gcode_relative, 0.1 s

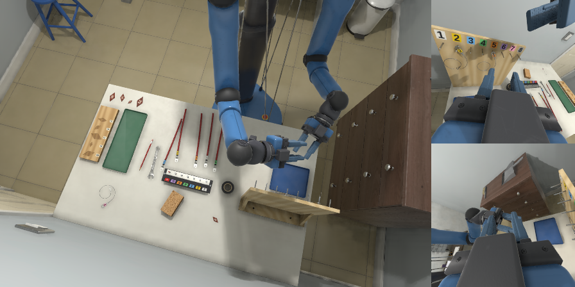R 608 -47 1290, 1 93 -37, 82 -22 -52, 36. L 592 -1 1180, 67 -66 -33, -65 -74 17, 38. Base. Camera 786 -355 2101, -29 5 -96, 16 99 0

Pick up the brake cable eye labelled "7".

M100 (base) -7.9 -15.5 1.4
